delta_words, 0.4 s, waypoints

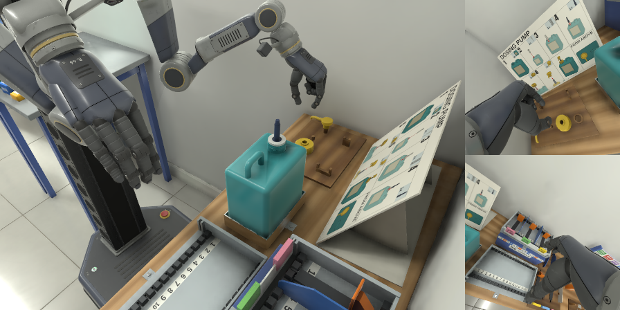R -162 296 358, 0 100 0, 74 0 -67, 96, tips 15 -12 123, 21 106 124, 4 106 125, -13 107 122, -28 104 102. L 170 503 776, 0 100 1, -88 0 47, 15, tips 15 -26 124, 15 -68 126, 6 -43 74, -10 -40 66, -22 -39 60. Base. Camera 694, -3 66 75, 100 5 0

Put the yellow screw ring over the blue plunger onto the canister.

R right 0t500500500 L right 11 down 125 away 22 tipaway 0 open 1t500500500i500500500m500500500r500500499l500500500 B500500500
